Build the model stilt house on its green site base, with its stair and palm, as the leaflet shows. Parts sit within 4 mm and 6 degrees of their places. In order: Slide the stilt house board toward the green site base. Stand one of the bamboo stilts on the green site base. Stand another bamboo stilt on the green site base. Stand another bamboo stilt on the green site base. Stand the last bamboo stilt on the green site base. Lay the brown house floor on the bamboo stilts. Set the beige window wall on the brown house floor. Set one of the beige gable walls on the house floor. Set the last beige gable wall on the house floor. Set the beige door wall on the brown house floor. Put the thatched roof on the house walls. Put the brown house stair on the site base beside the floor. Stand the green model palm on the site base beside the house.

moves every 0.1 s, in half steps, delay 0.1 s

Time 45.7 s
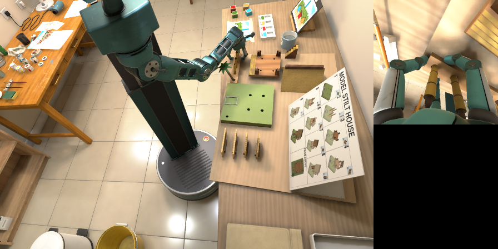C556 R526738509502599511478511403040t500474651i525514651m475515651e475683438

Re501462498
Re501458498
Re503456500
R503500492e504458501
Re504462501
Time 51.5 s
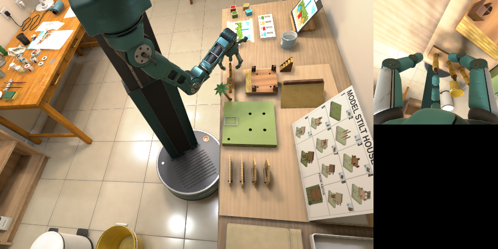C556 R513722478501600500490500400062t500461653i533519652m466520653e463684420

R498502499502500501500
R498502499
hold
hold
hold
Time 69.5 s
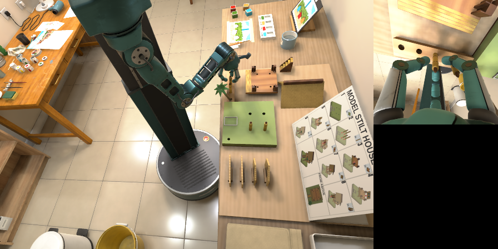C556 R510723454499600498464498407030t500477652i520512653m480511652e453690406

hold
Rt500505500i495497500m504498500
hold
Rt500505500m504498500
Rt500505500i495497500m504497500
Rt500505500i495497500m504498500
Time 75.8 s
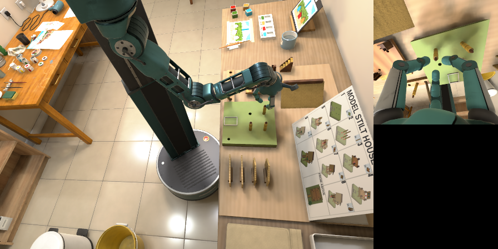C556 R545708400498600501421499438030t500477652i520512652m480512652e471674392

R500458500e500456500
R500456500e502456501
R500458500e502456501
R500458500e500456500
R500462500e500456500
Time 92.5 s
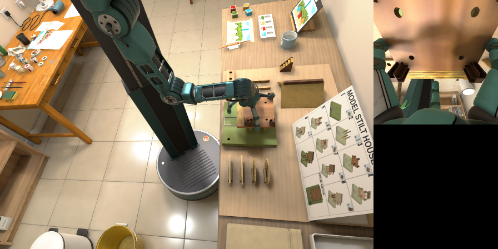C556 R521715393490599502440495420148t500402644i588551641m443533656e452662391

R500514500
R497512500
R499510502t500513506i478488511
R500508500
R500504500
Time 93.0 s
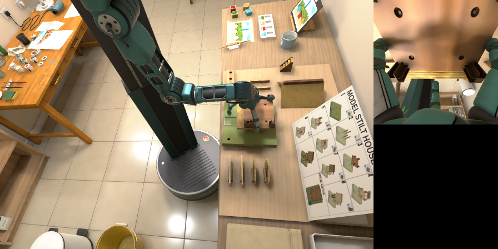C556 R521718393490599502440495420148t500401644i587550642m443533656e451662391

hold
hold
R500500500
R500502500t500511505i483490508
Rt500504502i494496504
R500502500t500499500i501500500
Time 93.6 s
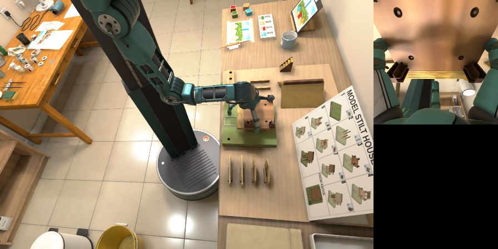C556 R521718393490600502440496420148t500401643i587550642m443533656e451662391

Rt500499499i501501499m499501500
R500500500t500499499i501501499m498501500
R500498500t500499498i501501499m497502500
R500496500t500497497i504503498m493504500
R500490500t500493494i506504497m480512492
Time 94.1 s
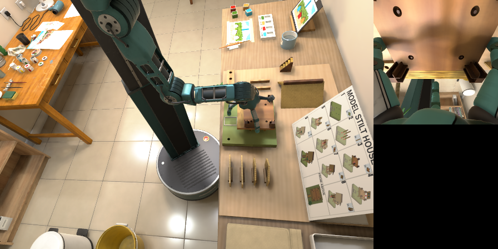C556 R521718393490600502440496420148t500398641i590552640m440534656e451662391

R501482498t500492493i504502498m470518484
R503472500t500496495m473516483
R503468500t500499499m482510488
R503478500
R500490500t500501501m497502497
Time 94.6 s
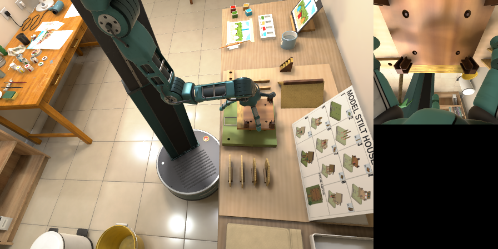C556 R522712393491600502440496420148t500391635i595555638m408553639e452661391

R500498500
hold
R500498500t500503503i498499501m502499501
R505474496497500498500t500508507i492496504m507496504
R510446490495500496500t500512510i489494507m511494508
R504432465493500492500t500511508i490494507m511494508
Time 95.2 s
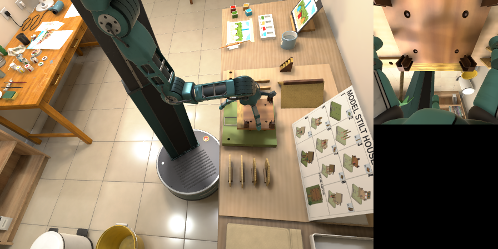C556 R522708392491600500440495420148t500397640i590552640m410552640e453661390

R489434437490500490500t500511507i491495507m510494507
R472452414488500489500t500509506i490494508m511494508
R461472401490502490500t500508505i490494507m510494506
R455488394489504492500t500507504i489494505m509495504
R456494395489504492500t500508502i489493502m510494501
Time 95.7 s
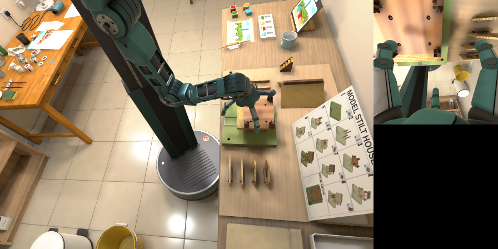C556 R517696373501600493438494421148t500412651i575543651m426543652e449662387

R457500398488504493500t500507501i490494500m510494500
R457508398486502495500t500506500i490494500m511494500
R456528405482500501500t500506500i490494500m511494500
R459550417478498509500t500508500i489494500m511494500
R465572436476494515500t500510500i489494500m511494500
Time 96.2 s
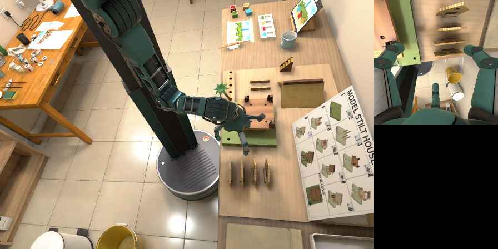C556 R507697348505598482437489423127t500423652i560535652m441534652e445662385

R472584454477492518500t500510500i490494500m511494500
R480580470482494514500t500509500i489494500m511494500
R488566479490496507500t500509500i489494500m511494500
R496538489t500509500i490494500m511494500
Rt500510500i490494500m510494500
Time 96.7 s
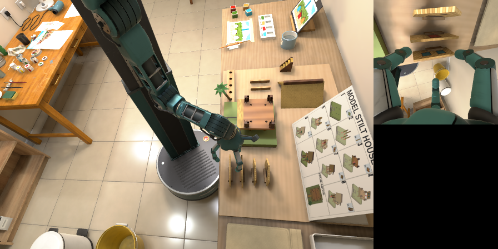C556 R500718336495594466443470424089t500439653i542524652m459524652e443663386

R500500500t500510500i490494500m510494500
Rt500510500i490494500m510494500
R500500500t500512500i490494500m510494500
Rt500512500i490494500m510494500
Rt500512500i491495500m504498500
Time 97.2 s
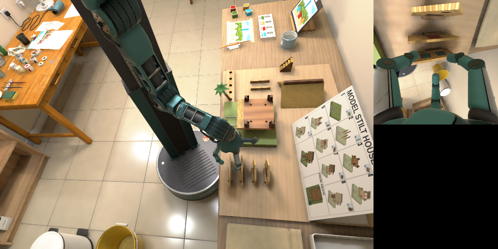C556 R500718336495594466443470424055t500456653i528516653m474515652e443663386

Rt500512500i495497500m504498500
Rt500512500i497498500m503498500
Rt500509500m501500500
Rt500503499i494496498m506496498
R500504500t500502500i499500500m501499500
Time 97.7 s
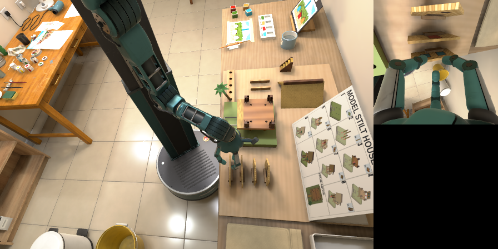C556 R500718336495594466443470424034t500473653i521512653m479512652e443663386

R500524493500500497500t500503499i498499499m502499499
R498546486500502497500t500508498i493496497m507496497
R498552483500502497500t500502501i502501501m499501501
R499544484t500502499i497498499m503498499
R499526492t500498501i505503502m495503502
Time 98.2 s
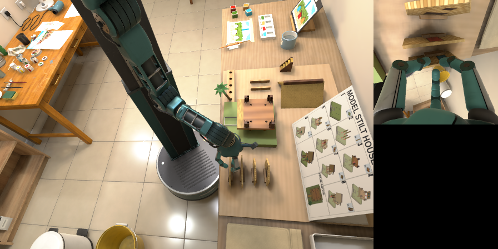C556 R499726334496594466442471424022t500479651i515509651m484509650e443662385

Rm497502501
hold
hold
Rt500502500i498499500m502499500
Rt500504500i496498500m504498500
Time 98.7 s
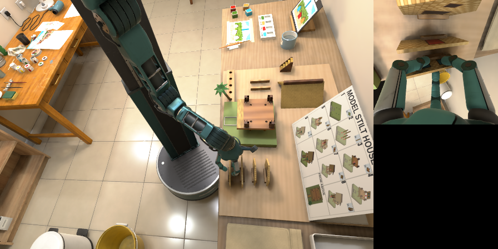C556 R499729332497594466442471424030t500477652i520511652m480511652e444662384

Rt500504500
Rt500504500i496498500m504498500
Rt500504500i496497500m504498500
Rt500504500i496497500m504498500
Rt500504500i496497500m504498500
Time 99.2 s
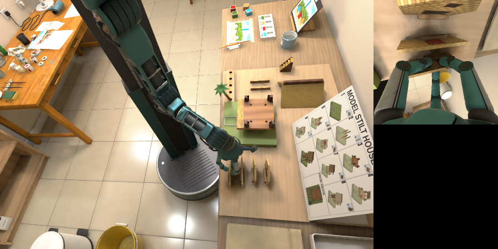C556 R499729332497594466442471424017t500483652i514508653m486508652e444662384

Rt500504500i495497500m504498500
Rt500504500i495497500m504498500
Rt500504500i495497500m500500499
Rt500499500i494497499m500500499
Rt500501500i497498499m503498499
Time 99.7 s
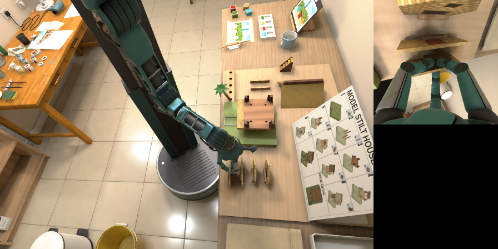C556 R499729332497594466442471424008t500488653i509505654m487507653e444662384

Rt500505498i492496495m510494496
R500500500t500510495i488493491m515491492
Rt500512494i484491489m518490490
Rm518490489
R500494500t500509495
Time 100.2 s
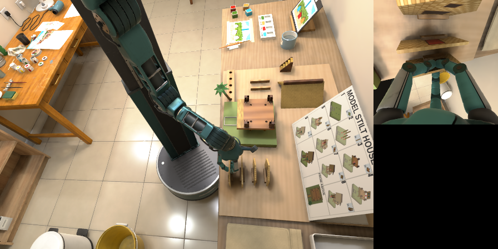C556 R499729332497594466442471424003t500492651i506504652m488507653e444662384

R500472500
R502444501
R514422511500502500500
R530410523499506502500
R548414536499510502500
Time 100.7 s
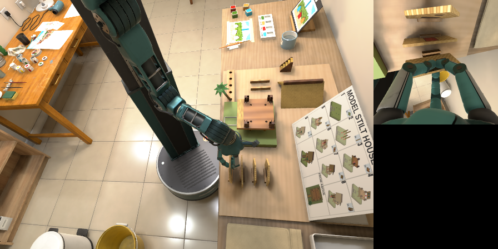C556 R501717334496594466441471425002t500492651i506503652m488507653e444662385

R562424544499514502500
R574434548499514502500
R580440550498514499500
R582448554500512497500
R581454558501508496500
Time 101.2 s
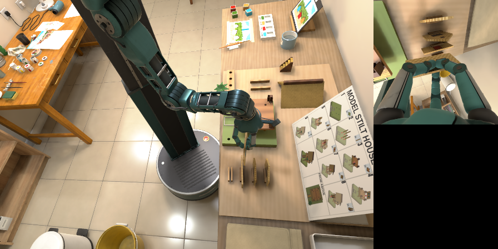C556 R519698346492593465433469433002t500492651i506503652m488507653e454660383

R575460566
R568466576504498498500
R561470585506494499500
R556474589506490499500
R553478592506488499500
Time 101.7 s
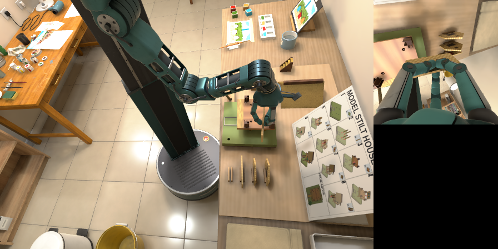C556 R538688367494594468433472431002t500492651i506503652m488507653e471655386

R552482591508488499500
R548494586508490499500
R542508574508490499500
R527526550507494498500
R512536524
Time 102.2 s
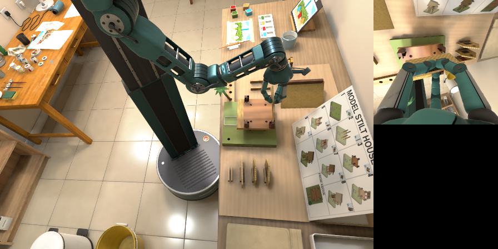C556 R550689388497596473439477424002t500492651i506503652m488507653e479651392

R502528507503500500500
hold
hold
hold
R501506498501500506500
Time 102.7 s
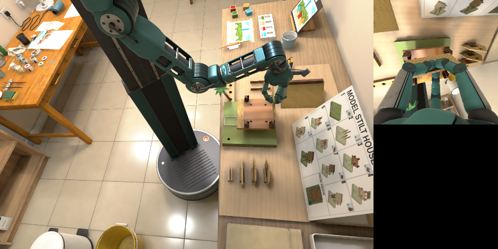C556 R550692389497597474439478424002t500492651i506503652m488507653e478651393

R502510497503500512500
R504514498502500511500
R501518498
R500514497
R496506495
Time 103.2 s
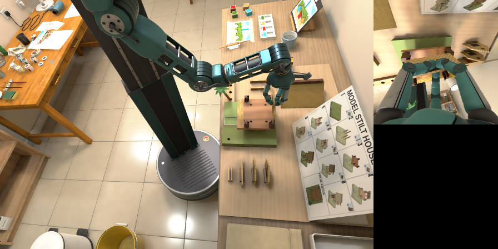C556 R551696388491596475441474424002t500492651i506503652m488507653e481649392

R498502499496500499500
R499504502490500500500
R501508506489498502500
R502510507489500502500
R502516507492500501500
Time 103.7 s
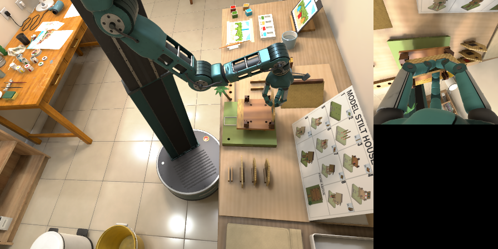C556 R550697388490595469441469425002t500493651i506503652m488507653e481649393

R500520503
R499524502
R498524499
R500520500
R500514500
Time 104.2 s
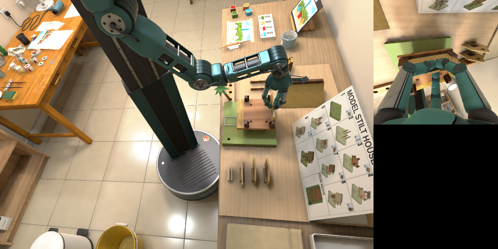C556 R551703389490594466441467426002t500493651i506503652m488507653e480649395

R499508502
hold
hold
R500502500t500506496i488493491m516491490
R500500500t500497499i498499496m506496495
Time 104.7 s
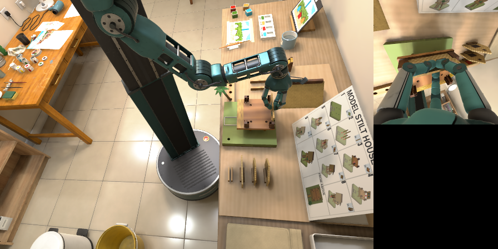C556 R551704389490594466441467426002t500492650i506503651m488507653e480650395

R500498500t500488501i510506500m496502499
R500494500t500485503i514508502m492505500
R501476508t500486503i515509503m491505501
R501454516500502500500t500494501i509505502m494504501
R495434506501510496500i503502500m498501500
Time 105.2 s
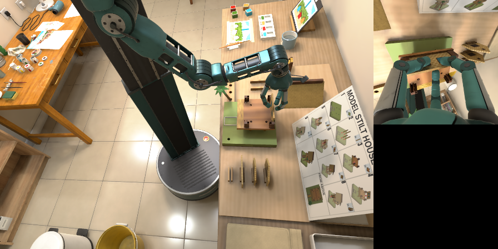C556 R551701390490594467441467426029t500477653i520511653m480511652e480649395

R485426484499520492500
R467450440498536486500i499499500
R452482404497548480500
R443506385497552478500
R443514383494552478500
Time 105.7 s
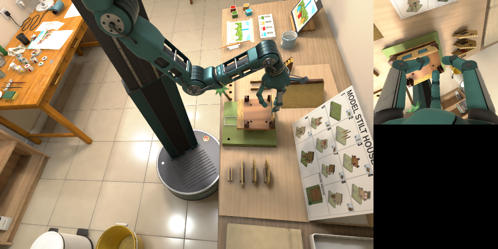C556 R542689374493595468417477450031t500476652i520512653m480512652e470655390

R445522387494552481500
R447532391494550481500
R447540393494548481500
R448544396494548481500
R451554401493544482500
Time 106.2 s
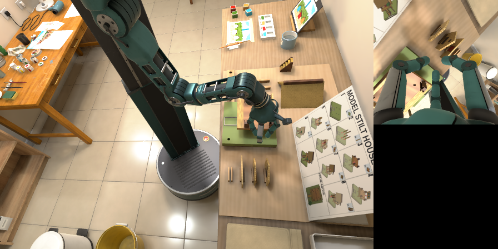C556 R528698345495594467401493493031t500476652i520512653m480512652e454661386

R457562413495534486500
R472570437496520492500
R487574458
R498564476
R499546484
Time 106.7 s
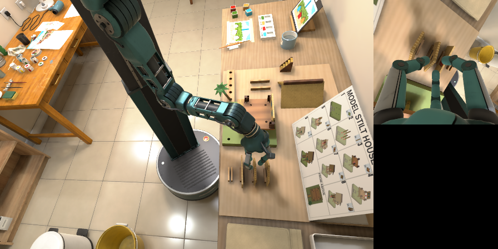C556 R522715330496594466400499510031t500476652i520512653m480512652e450661385

R500524493
hold
hold
hold
hold
Rt500503500i497498500m502499500
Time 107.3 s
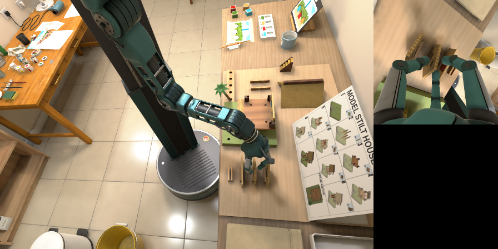C556 R522718329496594466400499509031t500476652i520512653m480512652e450661384

Rt500505500i495497500m504498500
Rt500505500
Rt500505500i495497500m504498500
Rt500505500i495497500m504498500
Rt500505500i495497500m504498500
Rt500505500i495497499m504498500
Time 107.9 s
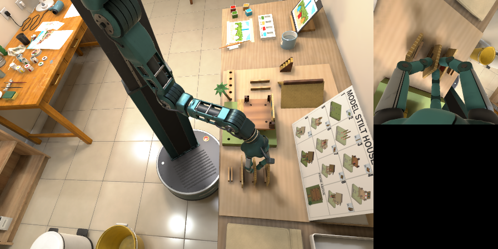C556 R522718329496594466400499509016t500484652i513508653m485509652e450661384

Rt500505500i495497499m504498500
Rt500499500i494497499m504497500
Rt500499499m505497500
Ri494496499m500500499
Rt500505498i496498497m503498498
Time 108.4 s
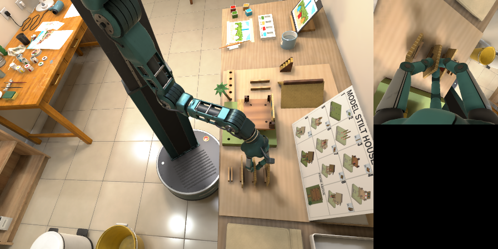C556 R522718329496594466400499509008t500484653i508505653m491505653e450661384

Rt500511496i491495494m508495495
Rt500515493i486492489m514492491
R500496500t500515493i484491489m514492491
R500474500m512493492
R500446503
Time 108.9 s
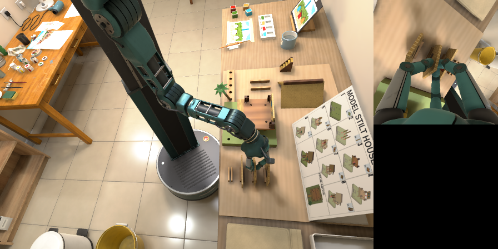C556 R522718329496594466400499509003t500486653i506504651m493504650e450661384

R501418518500490500500i486492491
R504402538500480500500
R510400560502468501500
R513402577502458501500
R515406586503450500500
